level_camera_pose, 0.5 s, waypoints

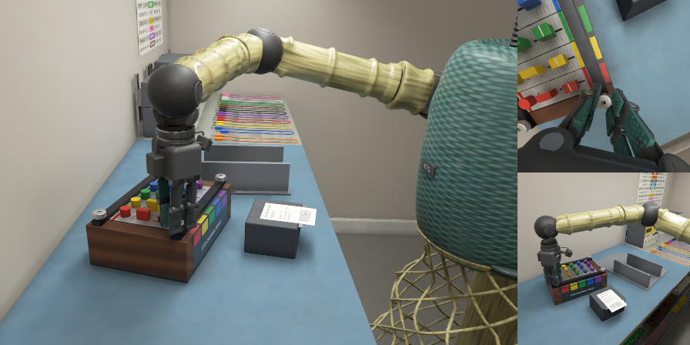R -129 381 697, 0 100 0, 63 0 -77, 20. Base. Camera 511, 2 38 93, 100 -4 0
R468595424500600500563500423020 B500500500

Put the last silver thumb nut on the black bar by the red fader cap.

R468596424500600500556500417000
